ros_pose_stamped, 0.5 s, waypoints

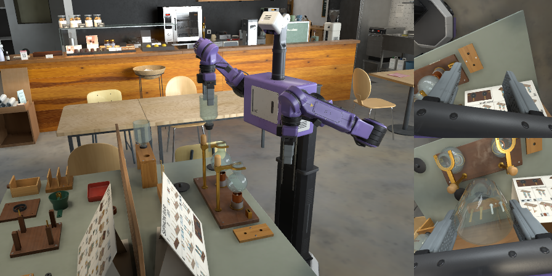R 432 -10 508, 0 0 -100, 33 94 0, 81. L 359 420 384, 0 0 -100, 74 67 0, 66. Base. Camera 1216 1296 917, -48 -80 -36, -86 52 -2
right_pose: {position: {x: 0.4318, y: -0.0101, z: 0.5080}, orientation: {x: -0.169, y: -0.986, z: 0.002, w: 0.001}}
right_gripper: {position: 0.0807}
left_pose: {position: {x: 0.3594, y: 0.4204, z: 0.3841}, orientation: {x: -0.405, y: -0.915, z: -0.001, w: 0.001}}
left_gripper: {position: 0.0665}
base: {forward: 0.0000, left: 0.0000, turn_left: 0.000}

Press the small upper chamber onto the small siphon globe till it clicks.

right_pose: {position: {x: 0.3705, y: 0.1173, z: 0.5088}, orientation: {x: 0.001, y: -1.000, z: 0.000, w: 0.003}}
right_gripper: {position: 0.0707}
left_pose: {position: {x: 0.3592, y: 0.4207, z: 0.3840}, orientation: {x: -0.405, y: -0.915, z: 0.000, w: 0.000}}
base: {forward: -0.0001, left: 0.0000, turn_left: 0.000}
